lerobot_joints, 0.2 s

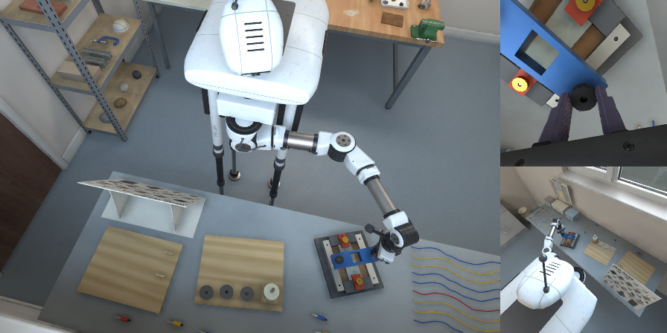R joints -98 96 93 66 84 89 133, 511 580 142, 0 0 -100, -98 19 0, 30. Torso joints 671. Base. Camera 888 141 1284, -48 -8 -87, -22 98 3
{"j1.pos": -98.1, "j2.pos": 95.6, "j3.pos": 93.1, "j4.pos": 66.3, "j5.pos": 83.5, "j6.pos": 89.4, "j7.pos": 133.2, "grip.pos": 27, "t1.pos": 671.4, "forward.pos": 0.0, "left.pos": 0.0, "turn_left.pos": 0.0}

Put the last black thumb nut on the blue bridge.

{"j1.pos": -98.2, "j2.pos": 95.0, "j3.pos": 92.5, "j4.pos": 66.4, "j5.pos": 84.1, "j6.pos": 89.4, "j7.pos": 156.3, "grip.pos": 0, "t1.pos": 671.3, "forward.pos": 0.0, "left.pos": 0.0, "turn_left.pos": 0.0}
